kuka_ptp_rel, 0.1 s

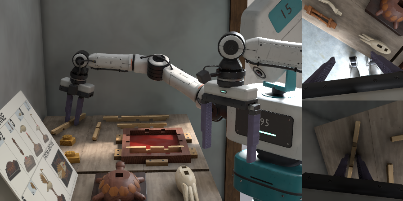R joints -3 111 -11 47 -69 83 106, 303 -799 798, 10 -18 -98, -48 85 -21, 30. L joints 141 20 -112 81 -44 97 -126, 429 98 936, 0 0 -100, 0 -100 0, 128. Torso joints 92. Base. Camera 1332 816 1342, -65 -72 -24, -74 67 -1

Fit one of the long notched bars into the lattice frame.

R: GRIP(2.9)
